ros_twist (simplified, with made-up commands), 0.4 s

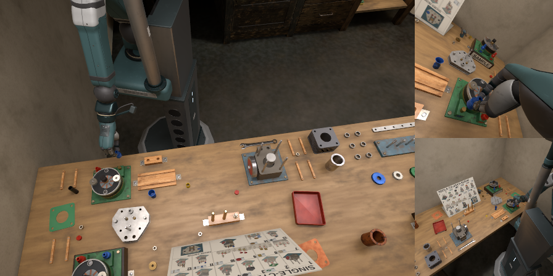R 31 453 151, 0 9 -100, -2 100 9, 1, tips 15 35 124, 16 56 125, 6 45 63. Base. Camera -405 803 1014, 10 -48 -87, -98 -19 -1

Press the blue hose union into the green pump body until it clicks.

twist: {linear: {x: -0.003, y: 0.001, z: 0.000}, angular: {x: 0.00, y: 0.00, z: 0.00}}
gripper: {position: 0.000}
thumb: {thumb_x: 0.000, thumb_y: 0.000, thumb_z: 0.000}
index: {index_x: 0.000, index_y: 0.000, index_z: 0.000}
middle: {middle_x: 0.000, middle_y: 0.000, middle_z: 0.000}
cmd_vel: {linear: {x: 0.186, y: 0.013}, angular: {z: 0.375}}
